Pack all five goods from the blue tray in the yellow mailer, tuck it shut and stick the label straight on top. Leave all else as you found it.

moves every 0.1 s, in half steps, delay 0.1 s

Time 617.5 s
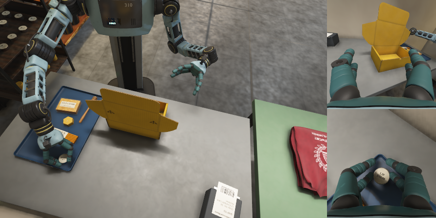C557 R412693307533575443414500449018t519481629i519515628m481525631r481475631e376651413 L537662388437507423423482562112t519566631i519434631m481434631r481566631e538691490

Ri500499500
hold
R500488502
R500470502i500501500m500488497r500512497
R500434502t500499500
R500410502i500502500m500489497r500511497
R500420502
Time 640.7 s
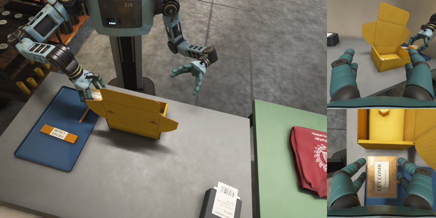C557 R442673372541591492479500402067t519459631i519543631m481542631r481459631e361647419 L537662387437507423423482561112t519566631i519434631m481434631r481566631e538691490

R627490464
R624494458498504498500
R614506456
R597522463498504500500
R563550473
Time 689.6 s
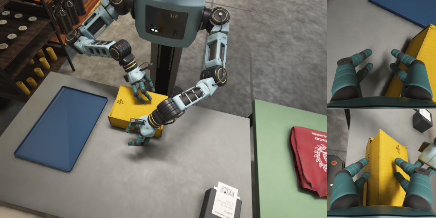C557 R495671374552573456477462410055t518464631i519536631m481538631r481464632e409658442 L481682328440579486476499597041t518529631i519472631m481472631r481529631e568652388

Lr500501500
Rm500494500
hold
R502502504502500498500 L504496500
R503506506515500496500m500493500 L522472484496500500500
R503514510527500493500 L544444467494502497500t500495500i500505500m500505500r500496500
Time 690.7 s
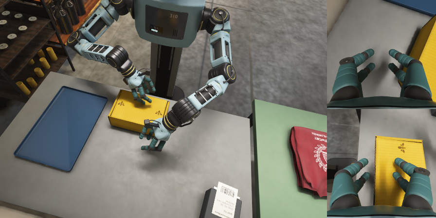C557 R495674376557578474476486404055t518464631i519536631m481535631r481464631e412658439 L495673318445581481480510598030t518523631i519477631m481477631r481525631e575646386

R500504502m500497500 L639498445467514474500t500496499i500507498m500507498r500493498
R496480502m500498500 L639500447467514474500t500501501i500498501m500498501r500501501
R488460497502498500500t500506500i500494500m500492500r500506500 L639500445467516474500
R467450486502494498500t500512500i500488500m500488500r500512500e499484490 L637500445465516474500
R444454476502488498500t500512500i500488500m500488500r500512500 L637500445465516474500m500498500
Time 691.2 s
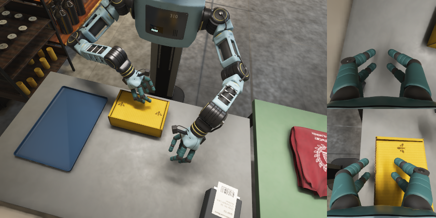C557 R494672375558579479476491403050t518467631i519533631m481529631r481467631e412657438 L526673305457583465497537593026t518522631i519479631m481479631r481521631e589645387

R419468465504484496500t500512500i500488500m500496500r500512500 L639500447465514474500
R402476457504480496500t500506500i500495500m500496500r500505500 L639500447467514474500
R393482452504478496500t500504500i500495500r500505500 L639500445467514474500e546488517
R389484449504478496500t500503499i500497499m500497499r500503499 L637500445467514474500
R389486449504478498500t500508497i500489497m500490497r500511497 L637500445465514474500
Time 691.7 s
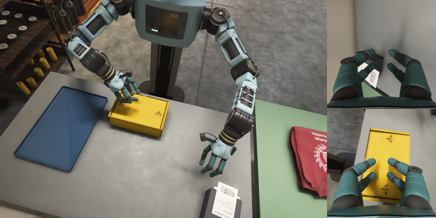C557 R479667369561578487487495401025t518480631i519521631m481520631r481479631e410653437 L552673294466580451513556582028t518522631i519478631m481478631r481522631e600644391

R395486454504480498500t500503499i500497499m500498499r500503499 L630500450466514476500
R425490469502486498500t500505499i500492498m500493498r500507498 L597500465476510481500
R459494485502492500500t500496502i500504502m500504502r500497502
R486498496
hold
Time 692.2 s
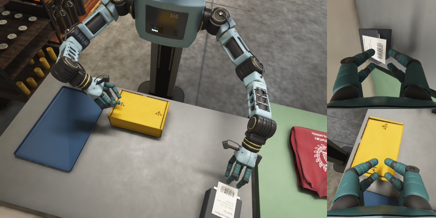C557 R461664360564577498499498400012t518486630i519514629m481514629r481486629e411648433 L575674284472574438529568568028t518522631i519478631m481478631r481522631e606642393

Rm500502501
hold
Rr500499500
hold
hold
L500496502
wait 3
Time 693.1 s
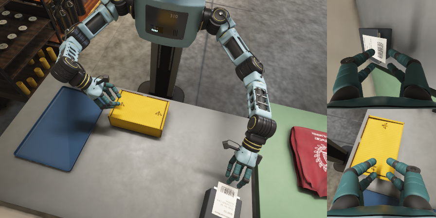C557 R460664360564577498500498400020t518482631i519518631m481519631r481482631e411647432 L576673284473573438529568567028t518522631i519478631m481478631r481522631e606642393

L496520500
L492540495t500499500i500501500r500499500
L489548491498498500500t500496499i500506499m500505499r500494499
L488540485t500497500i500503500m500503500r500497500
L486522478t500496499i500505499m500505499r500495499
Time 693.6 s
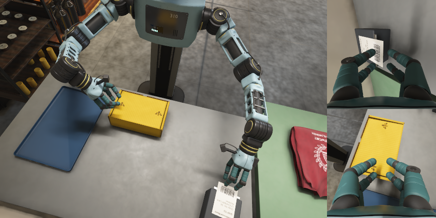C557 R460664360564577498500498400020t518482631i519518631m481519631r481482631e411647432 L574679282473573437529568567023t518520631i519481631m481480631r481519631e604644392

R500498504 L487508474t500500501i500499500m500500501r500501500
L488500481t500501500
L493498489t500501500
hold
Lt500495500i500504500m500506500r500496500
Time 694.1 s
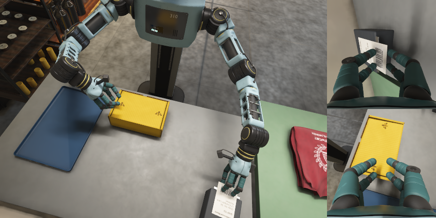C557 R460664360564577498500498400020t518482631i519518631m481519631r481482631e411647433 L572681278473573437528568567022t518519631i519481631m481481631r481519631e597643389

hold
Lt500495500i500504500m500506499r500496500
Lt500495500i500504500m500506499r500496500
Lt500495500i500504500m500505500r500496500
Lt500495500i500504500m500505500r500496500
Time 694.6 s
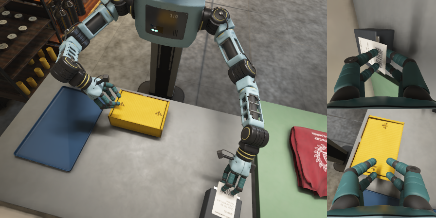C557 R460664360564577498500498400020t518482631i519518631m481519631r481482631e411647433 L572681278473573437528568567011t518513631i519485631m481487631r481515631e596643389

Lt500495500i500504500m500504500r500496500
L500498504t500497500i500504500m500500499r500496500
Lt500501500i500499500m500499500r500496500
Li500499500r500496501
Lr500495500
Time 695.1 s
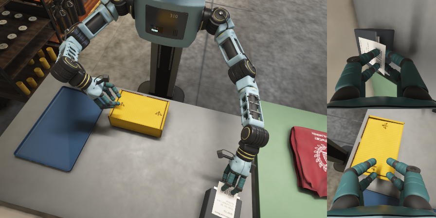C557 R460664360564577498500498400020t518482631i519518631m481519631r481482631e411647433 L572681278474573437528569567005t518509631i519488631m481489631r481509631e596643389

Lt500497499i500504499m500503499r500498499
Lt500493498i500509497m500508497r500494496
Lt500491496i500513494m500513494r500489494
L500496504t500492496i500513494m500514494r500489494
L501486506t500493497
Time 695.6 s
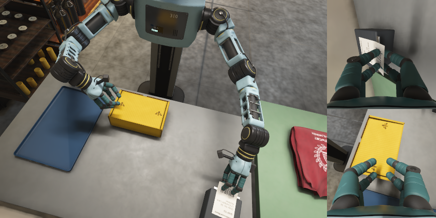C557 R460664360564577498500498400020t518482631i519518631m481519631r481481631e411647433 L572681278473573437528569567000t518506630i519490631m481490631r481506630e597643389

L501470508
L503452512r500492496
L504436519t500495498
L506424517
L502418514m500510495
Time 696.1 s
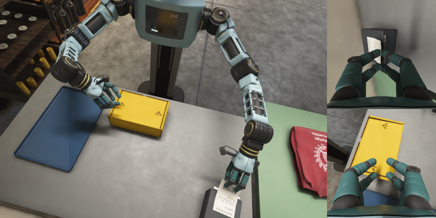C557 R460664361564577498500498400020t518482631i519518631m481519631r481481631e411647433 L573673279474573437528569567000t518504630i519492630m481492630r481504629e599641390

L499412512
L494410515
L483418526e512472499
L467436541e521482506
L445460558500498500500
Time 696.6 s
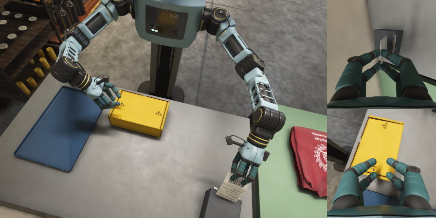C557 R460664360564577498500498400020t518482631i519518631m481519631r481481631e411647433 L572656282474573437528569567000t518504630i519492630m481493630r481505629e602636390

L428478570500496500500
L414492581
L408498586502496500500
L407502590502496500500
L405502590
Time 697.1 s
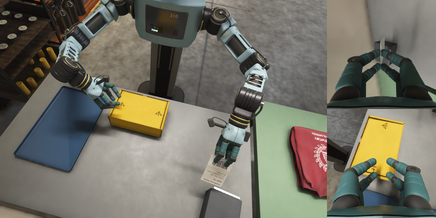C557 R460664360564577498500498400020t518482631i519518631m481519631r481481631e411647433 L559652295475573436527569568000t518504630i519492630m481493630r481505629e608637393

L406502588500496502500
L406500588
L406502588502496502500e481506490
L407502590502496500500
L405502590
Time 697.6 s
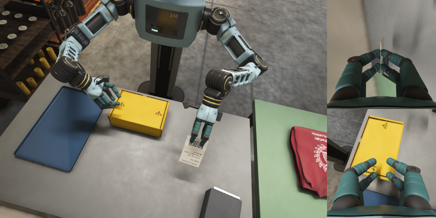C557 R460664360564577498500498400020t518482631i519518631m481519631r481481631e411647433 L538653314477573435524569569000t518504630i519492630m481493630r481505629e608640394

L407500590500496500500
L408500588
L408500586500496500500
L408500586502496500500
L408500588502496500500m500511495r500493498e426498474
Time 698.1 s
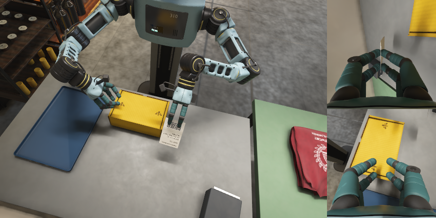C557 R460664360564577498500498400020t518482631i519518631m481519631r481481631e411647433 L519653332479573434522569569000t518504630i519492630m481493630r481505629e600641390

L408500588502496500500
L410500588500496500500
L410500588500496500500
L410500588500496500500
L410500588
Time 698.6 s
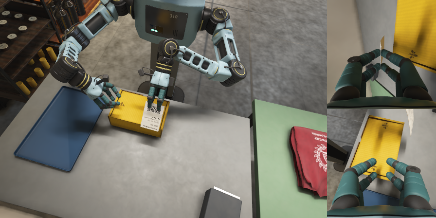C557 R460664360564577498500498400020t518482631i519518631m481519631r481481631e411647432 L502653348482573434520568570000t518504630i519492630m481493630r481505630e583641385

L414500583500496500500
L439498560
L468498533
hold
hold
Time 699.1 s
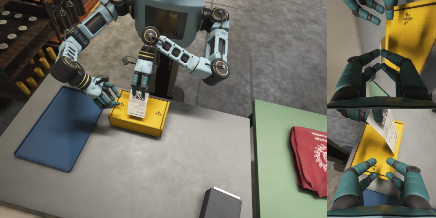C557 R460664360564577498500498400020t518482631i519518631m481519631r481481631e411647432 L486653363484573434519568571000t518504630i519492630m481493630r481505630e565641385

hold
L502500502
hold
hold
L504500500
L506500501
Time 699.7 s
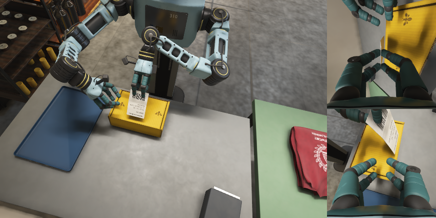C557 R460664360564577498500498400020t518482631i519518631m481519631r481481631e411647432 L486653363483573434519568571000t518504630i519492630m481493630r481505630e565641385

hold
hold
hold
L502522504
L503546506
L504560515500500502500e515526506
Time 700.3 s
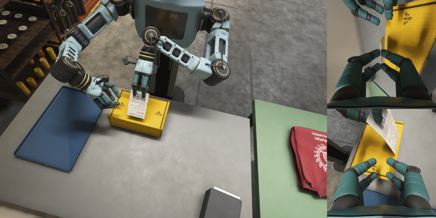C557 R460664360564577498500498400020t518482631i519518631m481519631r481481631e411647432 L487654363483573434519568571000t518504630i519492630m481493630r481505630e566641385

R508500501 L507558523
R535506492500494500500 L509552529
R564512483500486500500 L511548531
R589516474500482500500 L509544529
R598518471498480502500 L509542525
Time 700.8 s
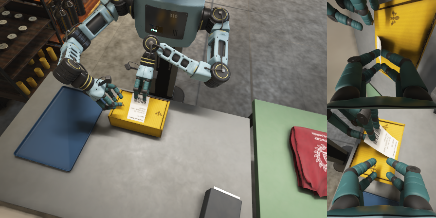C557 R464665359564577500502498400020t518482631i519518631m481519631r481481631e414647430 L488665367483573433518569570000t518504630i519492630m481493630r481505630e568647386

R594518472498482502500 L508540521
R583522477498484502500 L506538519
R562526485 L505524513
R543530491500494500500 L503514508
R529532495
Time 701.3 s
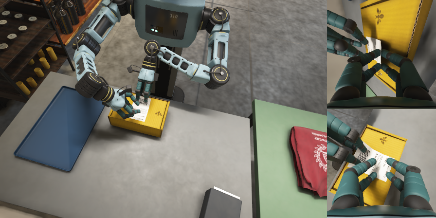C557 R482670354563577508515498401020t518482631i519518631m481519631r481481631e426647421 L489674371483573434518569570000t518504630i519492630m481493630r481505630e570651388

R523532497 Lt500497498i500508497m500509496r500495497
R514524498 L502496502t500499500i500503499m500503499r500498499
L502494502t500501500i500499500m500499500r500501500
L502494500t500503500i500497500m500497500r500503500
L500492500t500505500i500495500m500495500r500505500
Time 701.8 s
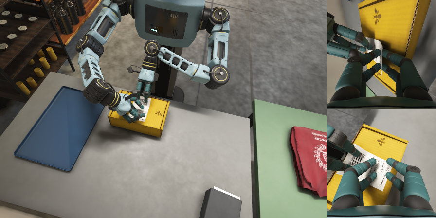C557 R486674352563577508516498401021t518482631i519518631m481518631r481481631e429648419 L489674372483573434518569570000t518505630i519492630m481492630r481506630e570652388

Rm500501501 L500492500t500516500i500486500m500485500r500517500
L502492502t500518500i500489500m500488500r500519500
Rm500502501 L501492506t500517500i500492501r500518500
Rr500502501 L503490510t500511500r500513500
Rm500504502 L504490515m500499501
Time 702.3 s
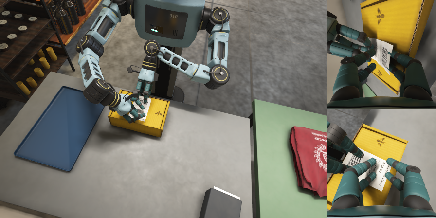C557 R486674352563577509516498401021t518482631i519518631m481516630r481480631e430648419 L489673370483573433518569570028t518523630i519479630m481479631r481522631e570651388

Rm500502501 L504492517t500503500i500501500m500501500r500502500
R500510500498500500500m500502501r500505500 L504494517t500499500i500501500m500501500r500499500
Rr500507500 L504492519i500499500m500499500
Rr500508499 L506492521t500502500i500497500m500496500r500503500
Rm500502500r500509499 L506490521i500496500
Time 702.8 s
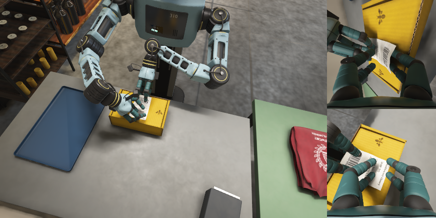C557 R486674353563577509516499401021t518482631i519518631m481518631r481477632e430648419 L489672372483572433518569570031t518526631i519479631m481478631r481524631e570651388

Rm500502500r500510498 L506492519
Rr500510498 L504494517t500503500r500504500
Rr500510498 Lt500502500i500497500m500497500
Rr500510498 Li500496500m500497500
Rm500499500 Lm500497500
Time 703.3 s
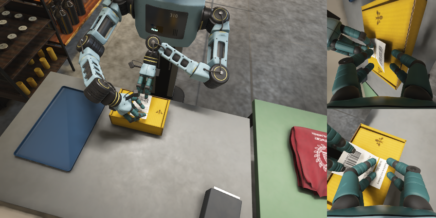C557 R486674353563578509516498401021t518482631i519518631m481520631r481480632e430648419 L490671376482572433518569570038t518529631i519475631m481474631r481528631e569651388

Rr500509498 L500500498
Rr500509498
Rm500499500
hold
Rr500503499
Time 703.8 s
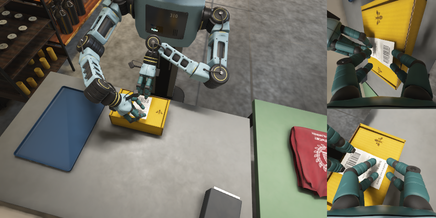C557 R486674353563577508516497401021t518482631i519518631m481518631r481485630e430648419 L490671375483573434518569571042t518529631i519471631m481472631r481528631e569651388

L500500498
Rr500501500
hold
Rr500499501
Rr500498501
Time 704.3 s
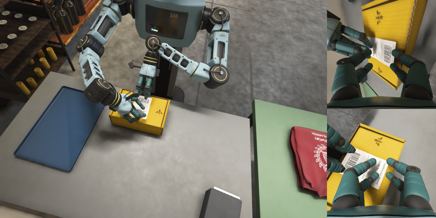C557 R487674352563577508516497401021t518482631i519518631m481518631r481486630e430648419 L490671375483573434518569571042t518529631i519471631m481471631r481528631e569651388

Rr500497501
Rm500501501r500496501
R495498508 L500496504502500500500t500496500i500505500m500505500r500496500
R492476517502498500500m500502501r500495502 L501490508504500498500
R475456529502500500500t500489500i500511500m500514500r500482501 L501486512504498498500t500496500i500505500r500496500e492486495
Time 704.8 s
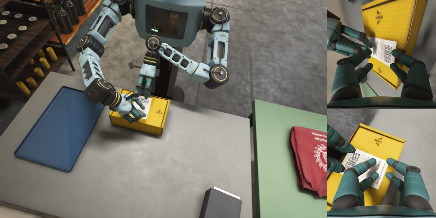C557 R486674352563577508516497401021t518482631i519518631m481518631r481485630e429648419 L490671375483573434518568571040t518528631i519472631m481472631r481528631e569651388

R454442537500504498500t500488500i500512500m500514500 L500482514504496498500t500496500i500504500m500503500r500496500e491480493
R431444543500512500500m500510500r500489500 L498482500506496499500t500498500i500504499m500504499r500496499e493466489
R412450546500516500500m500503500r500497500 L491482471510498497500t500498500i500501500m500502500r500498500e502450484
R400456545500520500500 L483488434512498497500t500498500i500505499m500505499r500496499e508446483
R394458544500520498500 L479496403515500496500t500501501i500500501m500499501r500501501e501456488
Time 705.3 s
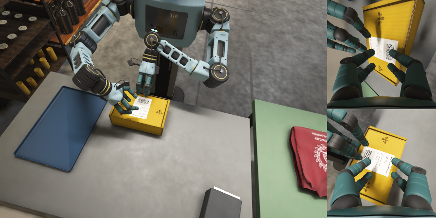C557 R477665359563578505512497401043t518470631i519530631m481531631r481469631e420647425 L490668375485576437518565574029t518523631i519478631m481478630r481522630e567646386

R394460546500522498500 L476508389514500498500t500497499i500505499m500504499r500496499e497474494
R394458546502522498500 L477518387514500498500t500500501i500498501m500498501r500501501
R413466540502518500500 L480532405i500498500
R445476526 L489546436t500501501
L496546467502502500500
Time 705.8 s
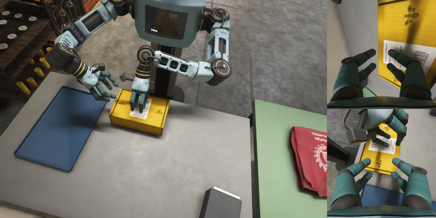C557 R455657368564577495496497400044t518470631i519530631m481531631r481470631e405646439 L484670354488582445519557580026t518522631i519480631m481479631r481521631e566640385

L502534486
L504506498
R502500500500500500500 L504486504
L508476521t500503500
L513476550
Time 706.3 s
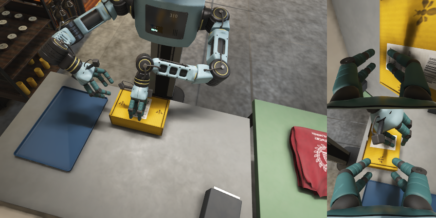C557 R452655369564577494494497400044t518470631i519530631m481531631r481470631e404645440 L484674351487583446519556581026t518521631i519478631m481478631r481521631e566642385

R504498504 L517494562
L514520550
L509534527t500499500e508514503
hold
L503504506
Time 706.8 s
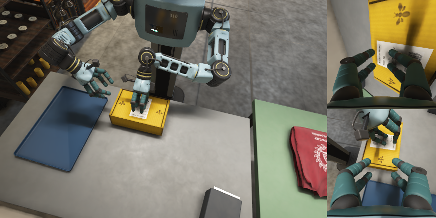C557 R452655369564577494494497400044t518470631i519530631m481531631r481470631e404645441 L486674359487583445519556580028t518523631i519478631m481478631r481522631e568644385

L503484506t500502501
L507474523t500504501r500504501
L513474550
L515494562t500501500r500501500
L513522550
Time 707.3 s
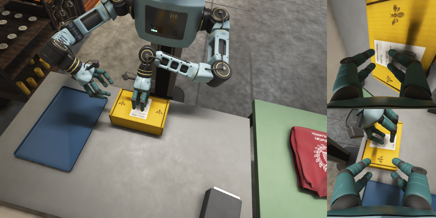C557 R452656369564577494494497400044t518470631i519530631m481531631r481470631e404645441 L486672362487583446520556581028t518522631i519478631m481478631r481522631e568643385

L509534527
hold
L502498502t500508500i500491500m500491500r500509500
L502470496t500513501r500513501
L513446493500502500500t500515501r500515501e511472491
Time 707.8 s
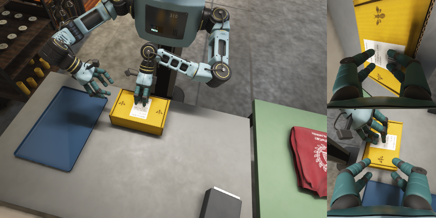C557 R452655369564577494494497400044t518470631i519530631m481531631r481470631e404645441 L488675369487583446519556581028t518520630i519477631m481476631r481520630e569645386

L533430496498508502500r500509500
L561426499496516502500t500501500r500502500
L588428502494524501500t500497500r500498500
L608432502494530501500
L618434503494532501500
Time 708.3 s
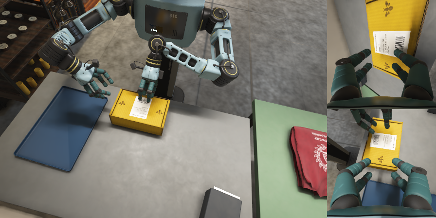C557 R452655369564577494494497400044t518470631i519530631m481531631r481470631e404645441 L495663368482582445525557578047t518533631i519469631m481469631r481533631e577640384

L600446503494526501500
L564466503496516502500
L528484503498508500500
hold
hold
